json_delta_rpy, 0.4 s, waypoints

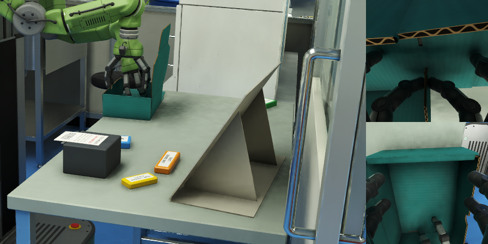R 403 -84 907, 0 0 -100, -100 -7 0, 100, tips 19 -58 147, 18 58 147, -18 57 146, -18 -58 147. L 395 116 821, 33 -1 -94, 3 100 0, 104, tips 18 59 146, 18 -61 144, -18 -7 142, -18 8 143. Base. Camera 932 -1877 1342, -18 94 -29, 98 20 6

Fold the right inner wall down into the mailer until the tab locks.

{"right": {"position": {"x": 1.1, "y": 0.0, "z": -14.2}, "grip": 0.74, "thumb": {"thumb_x": -1.0, "thumb_y": 5.0, "thumb_z": 0.0}, "index": {"index_x": 0.0, "index_y": -4.0, "index_z": 0.0}, "middle": {"middle_x": 0.0, "middle_y": -4.0, "middle_z": 1.0}, "ring": {"ring_x": 0.0, "ring_y": 4.0, "ring_z": 0.0}}, "left": {"position": {"x": -4.9, "y": 1.3, "z": -9.3}, "rotation": {"roll": 0.5, "pitch": 0.5, "yaw": -0.7}, "grip": 0.82, "thumb": {"thumb_x": 0.0, "thumb_y": -1.0, "thumb_z": 1.0}, "index": {"index_x": 0.0, "index_y": -0.3, "index_z": 1.0}, "middle": {"middle_x": 0.0, "middle_y": 3.0, "middle_z": -1.0}, "ring": {"ring_x": 0.0, "ring_y": -3.0, "ring_z": -1.0}}, "base": {"forward": -0.1, "left": 0.0, "turn_left": 0.0}}
